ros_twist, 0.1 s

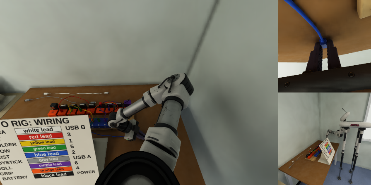R 508 -38 817, -15 -69 -71, 98 -21 0, 11. Base. Camera 250 -3 1482, 69 -3 -72, -4 -100 0

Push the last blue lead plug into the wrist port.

twist: {linear: {x: -0.002, y: -0.003, z: 0.018}, angular: {x: 0.00, y: 0.00, z: 0.00}}
gripper: {position: 0.000}
cmd_vel: {linear: {x: 0.000, y: 0.000}, angular: {z: 0.00}}
